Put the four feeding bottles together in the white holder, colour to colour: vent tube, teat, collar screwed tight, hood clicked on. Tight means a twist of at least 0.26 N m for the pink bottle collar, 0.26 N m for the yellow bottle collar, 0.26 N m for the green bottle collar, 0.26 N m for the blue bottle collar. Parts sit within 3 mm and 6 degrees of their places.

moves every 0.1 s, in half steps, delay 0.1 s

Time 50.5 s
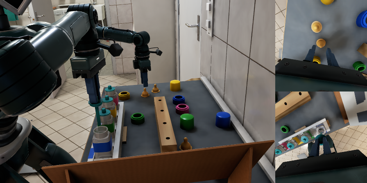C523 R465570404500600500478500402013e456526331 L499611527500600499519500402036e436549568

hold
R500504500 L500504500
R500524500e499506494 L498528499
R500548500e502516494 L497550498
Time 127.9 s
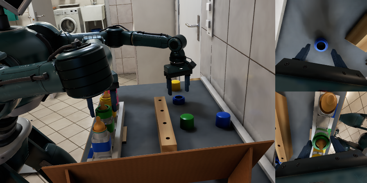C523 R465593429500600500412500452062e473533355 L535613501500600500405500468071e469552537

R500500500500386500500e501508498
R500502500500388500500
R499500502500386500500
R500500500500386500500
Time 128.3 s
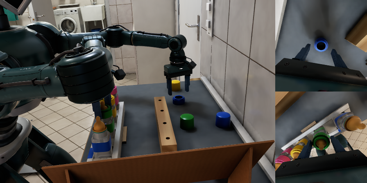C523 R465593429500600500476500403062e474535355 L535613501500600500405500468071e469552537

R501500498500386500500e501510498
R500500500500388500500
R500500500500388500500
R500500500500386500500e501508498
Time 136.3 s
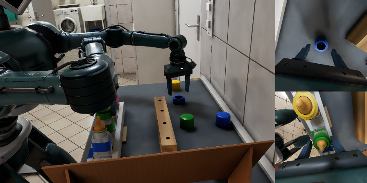C523 R464594429500600500599500485062e474540355 L535613501500600500405500468071e469552537

R500500500500592500500
R500500500500610500500
R498502499499610502500
R498502499499612502492e499488502
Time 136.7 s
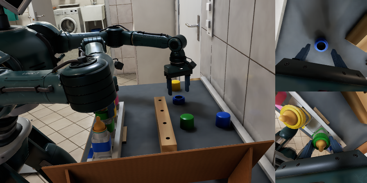C523 R465594429500600501578500438053e474539355 L535613501500600500405500468071e469552537

R498502499499612502500
R498502499499612502500
R498502499499612502500
R496502499499612502500
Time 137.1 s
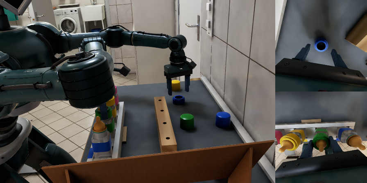C523 R465594429501600501508501400052e474537355 L535613501500600500405500468071e469552537

R496502499500612503500e497482500
R496502499500612503500
R497502500500612503500
R497502500499612504500
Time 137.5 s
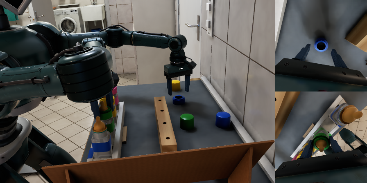C523 R465594429501600501433501426052e474534355 L535613501500600500405500468071e469552537

R497502500500612503500
R496500502500612503500
R496500502500612503500
R496500502502612504500e496482502
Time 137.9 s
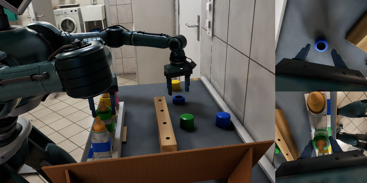C523 R465595429501600500400501498052e473532355 L535613501500600500405500468071e469552537

R496500502502612504500
R496500502503612502500
R496500502502612501500
R498500503502612501500
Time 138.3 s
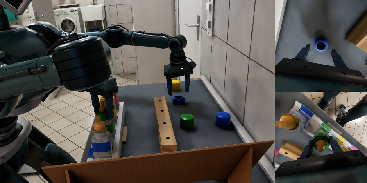C523 R465595429501600500430501572052e473529355 L535613501500600500405500468071e469552537

R498500503503612502500
R499500502503612502500e494484501
R499500502503604502500
R499500502502568501500
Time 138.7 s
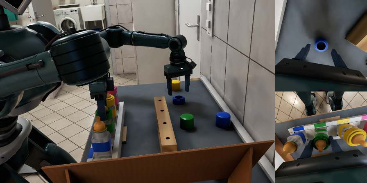C523 R465595429501600499504501600052e472526356 L535613501500600500405500468071e469552537

hold
R499500502
hold
R499500502502510501490
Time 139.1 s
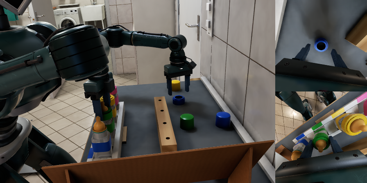C523 R465595429500600499532501595052e472525356 L535613501500600500405500468071e469552537

R499500502503542500500
R499500502503570500500
R502500501503560500500
hold
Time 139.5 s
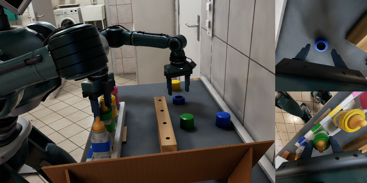C523 R464595429500600500553500585052e472524356 L535613501500600500405500468071e469552537

R501500498500512500490
R501500498500512500490
R501500498500510500490
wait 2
R501500498498492499500 L500520500
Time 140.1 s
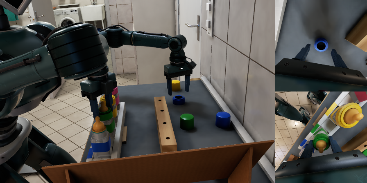C523 R464595429500600501560500580050e472524356 L535613501500600500405500468071e469552537

R501500498498478499500 L501538498
R501500498500478500500 L501548498
R501500498500488500518 L501544498
R500500500 L500532500
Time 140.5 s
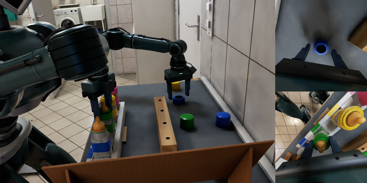C523 R464595429499600501552500586051e472525356 L535620501500600500405500468071e469557536

L500518500500500500479
L500508500
L500504500
hold
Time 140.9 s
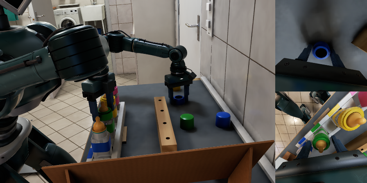C523 R464595429500600500551500586068e472525356 L535624501500600500405500468053e469558535

hold
R500476500 L498476499500488500500e498480506
R504450498 L495450494500476500496
R523436484 L485424482500468500500
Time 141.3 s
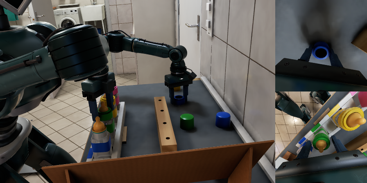C523 R464593429500600500550500586068e471524356 L535623501500600500406500465053e469557535

R545440468 L476414468500464500500
R568456452 L466414451500462500500
R581478444 L457424440500460500500
R589494440 L449436433499460502500
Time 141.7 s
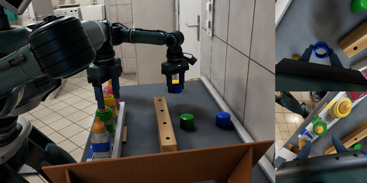C523 R475581422500600501551500586068e466522346 L529603493501600500420500439052e468548538

R590500438498498499500e485512470 L446444428499460502500e506472487
R590504438 L442452423499460502500e507470483
R590506438e493514483 L440458421499458502500e512476476
R589510440 L439462420499458502500
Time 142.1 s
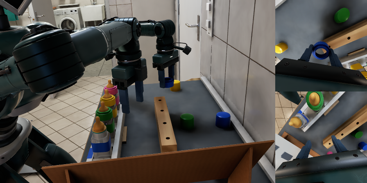C523 R492581411500600500550500587068e464525341 L519593479501600500439500421052e469543536

R589510440 L440466419499460502500
R589516440 L438474417499460502500
R590516438 L438474417500460500500
R587518442 L437476416500460500500
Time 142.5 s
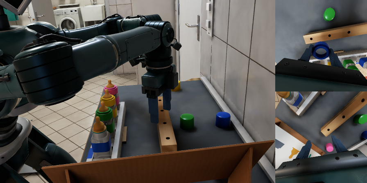C523 R511583398499600500550500587068e464528340 L507586462500600500465500407052e473540528

R584520444 L437480416499458502500e515476444
R572524453 L438482415499458502500
R554524465 L438484415499460502500
R530516482 L435486415500460500500
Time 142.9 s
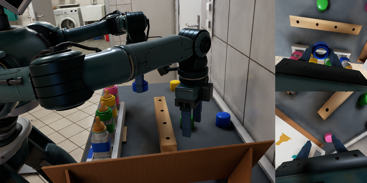C523 R530588385499600500550500587068e468533344 L492581441500600500497500400052e477534512

L435488415500460500500
L435490415499460502500
L437492416497458500500
L436496414498458499500
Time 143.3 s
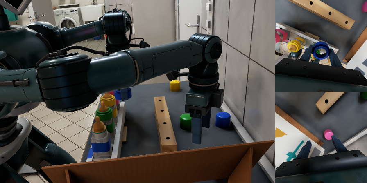C523 R532589384500600500550500587068e469534345 L480578425500600501523501403052e478532500

L437500416500460500500e485480416
R500500500 L447504429499466502500
L461508448499472502500
L479508471498484499500
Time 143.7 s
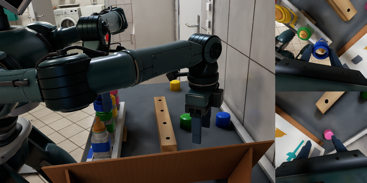C523 R532589384500600500550500587068e469534345 L467578408500600501549501413052e476528482

hold
L500500500500500500500
hold
L500504500
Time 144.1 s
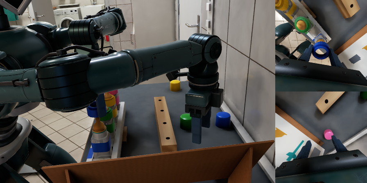C523 R532589384500600500550500587068e469534345 L465579404500600500555500417052e475528479

L499528502
L497552500
L497564500
L499562502
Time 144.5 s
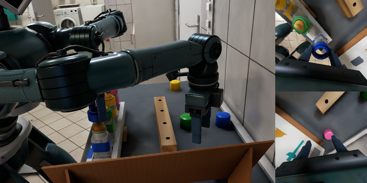C523 R532589384500600500550500587068e469534345 L464587405500600500555500417052e476533479

L500544500
L500524500
L500512500
hold
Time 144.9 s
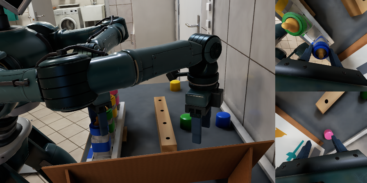C523 R532589384500600500550500587068e469534345 L464594405500600500555500417053e476536478

hold
L502508501500544500490
L502508501500590500500e502508504
L502508501500610500500e502508504
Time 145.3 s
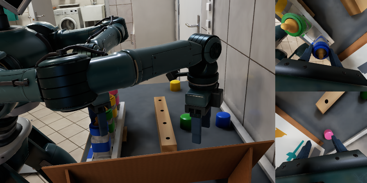C523 R532589384500600500550500587068e469534345 L464594404500600500545500411052e476536478

L502508501500612500500e502510501
L502508501500614500500e502512501
L502506501500614500500
L500506503500612500500
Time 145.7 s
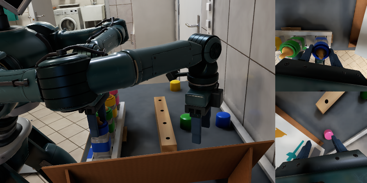C523 R532589384500600500550500587068e469534345 L464594404500600500458500409052e477538479

L500506503500612500500
R500500500500498500500 L502506501503614500500
L502506501503614500500e500504497
L502506501501612498500
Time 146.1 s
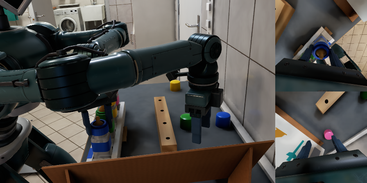C523 R532589384500600500549500587068e469534345 L464594404500600500409500459052e477540479

L500506503501612498500
L502506501501614498500
L502504501501614498500
L503504502501612498500e500500500
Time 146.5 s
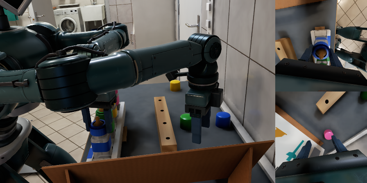C523 R532589384500600500549500587068e468534345 L464594404500600499412500548052e477542479

L503504502501612498500
L503504502501612498500
L502504501501612498500
L502504501501614498500
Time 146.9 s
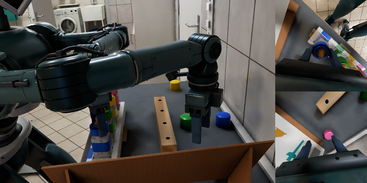C523 R532589384500600500549500587068e468534345 L464595404499600500464500593052e477543479

L502504501500614497500e500498500
L503504502500612497500
L503504502500612497500
L503504500500614497500
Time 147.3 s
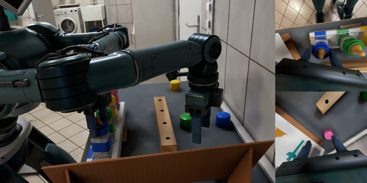C523 R532589384500600500549500587068e468534345 L464595405499600500543500590052e477543479

L503504500500614497500
L503502500498612499500e500498503
L503502500498598499510
L503502500498526499500
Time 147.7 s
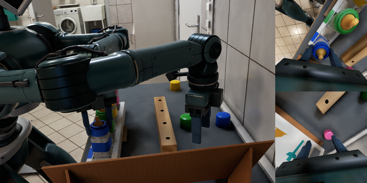C523 R532589384500600500549500587068e469534345 L464595405499600501595500530052e477544478

L500502500500444500500
L500500500500402500500
L500500500500394500500
L500500500500394500500e500494503
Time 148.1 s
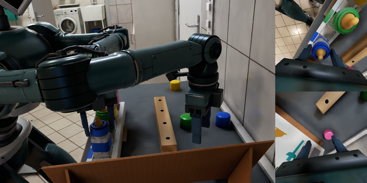C523 R532589384500600500549500587068e469534345 L464595405500600500583500556062e477544478

L500500500500396500500
L500498500500396500500
L500500500500394500500
L500500500500394500500e500494500
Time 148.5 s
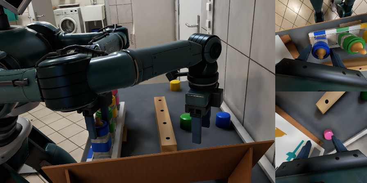C523 R532589384500600500549500587068e469534345 L464595405500600500521500598062e477544479

L500500500500394500500
L500500500500394500500
L500500500500394500500e498492499
Re499498502 L500500500500396500500
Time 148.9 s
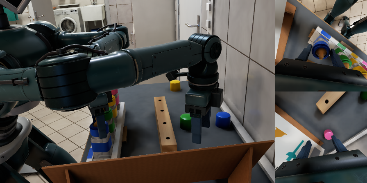C523 R532589384500600500549500587068e469534345 L464595405500600500446500584062e477542479

L500500500500396500500
L500498500500394500500
L500502500500394500500
L500500500500394500500
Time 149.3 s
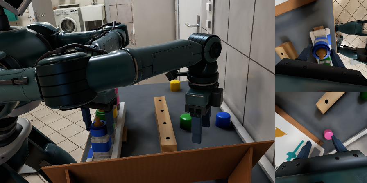C523 R532589384500600500549500587068e468533345 L464595405500600500405500532062e477541479

L500500500500396500500
L500500500499396502500e500494503
L500500500499394502500
L500500500500394500500
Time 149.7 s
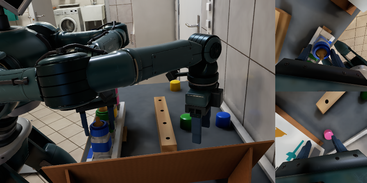C523 R532589384500600500549500587068e468533345 L464595405500600500409500458062e477540479

R500502500 L500500500500394500500e498488499
L500500500500394500500
L499500502500396500500
L500500500500396500500
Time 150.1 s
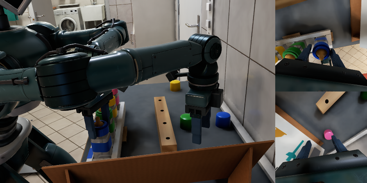C523 R532589384500600500549500587068e468533345 L464595405500600500465500406062e477538479

L500500500500394500500
L500500500500394500500e499488502
L500500500500402500500
L500500500500438500500
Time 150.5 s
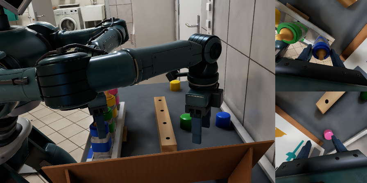C523 R532589384500600500549500587068e468533345 L464595405500600500540500408062e476537479

L500500500500476500500
hold
hold
hold
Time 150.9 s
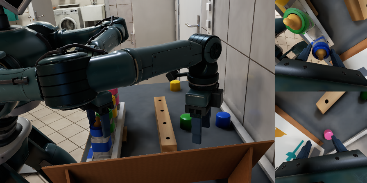C523 R532589384500600500549500587068e468533345 L464595405500600501564501423062e476536478

hold
L500500500500546500485
L500500500500592500500
L500502500500612500500e502510501
L500502500500614500500
